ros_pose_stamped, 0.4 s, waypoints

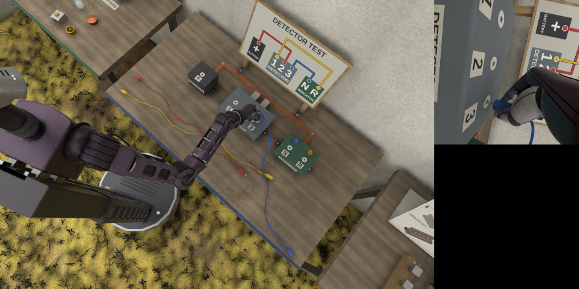R 492 -544 110, 13 -78 -62, 98 18 -1, 4, tips 13 27 105, 13 49 105, 5 38 53, -9 36 47, -18 35 44. Base. Camera 24 -537 1204, 25 10 -96, 38 -92 1
pose: {position: {x: 0.4916, y: -0.5438, z: 0.1100}, orientation: {x: 0.573, y: 0.693, z: -0.285, w: 0.333}}
gripper: {position: 0.0037}
thumb: {thumb_x: 0.0127, thumb_y: 0.0274, thumb_z: 0.1046}
index: {index_x: 0.0131, index_y: 0.0494, index_z: 0.1055}
middle: {middle_x: 0.0051, middle_y: 0.0381, middle_z: 0.0529}
ring: {ring_x: -0.0088, ring_y: 0.0356, ring_z: 0.0472}
little: {little_x: -0.0182, little_y: 0.0346, little_z: 0.0435}
base: {forward: 0.0000, left: 0.0000, turn_left: 0.000}

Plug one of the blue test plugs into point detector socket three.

pose: {position: {x: 0.4913, y: -0.5433, z: 0.1046}, orientation: {x: 0.573, y: 0.693, z: -0.285, w: 0.333}}
gripper: {position: 0.0000}
thumb: {thumb_x: 0.0134, thumb_y: 0.0364, thumb_z: 0.1013}
index: {index_x: 0.0143, index_y: 0.0405, index_z: 0.1025}
middle: {middle_x: 0.0051, middle_y: 0.0381, middle_z: 0.0527}
ring: {ring_x: -0.0090, ring_y: 0.0358, ring_z: 0.0468}
little: {little_x: -0.0176, little_y: 0.0338, little_z: 0.0434}
base: {forward: -0.0001, left: 0.0001, turn_left: 0.000}
